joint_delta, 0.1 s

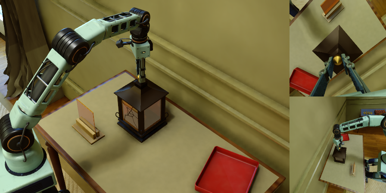R joints 6 37 31 73 -19 75 -142, 590 126 302, 0 0 -100, 23 97 0, 28. Torso joints 374. Base. Camera 0 -966 1285, 36 65 -66, 87 -50 -2

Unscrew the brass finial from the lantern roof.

R522509542500474507319518 B500500500
